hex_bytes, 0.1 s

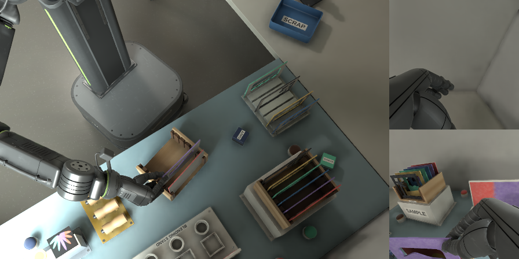R -88 878 208, 58 59 55, 66 5 -75, 0, tips 14 34 105, 14 45 106, 6 37 57, -9 34 50, -18 34 45. L 217 616 662, 46 50 -73, -85 2 -52, 81, tips 13 10 103, 18 -89 104, 3 -89 105, -11 -90 102, -24 -88 86. Base. Camera 1030, -1 94 35, 100 1 0

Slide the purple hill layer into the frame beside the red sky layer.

80580B80580C7FD7F3FFF8008008007F97F37FE800800800800800800800800800800800800800800800000800800800800800800800800800800800800800800800800800800
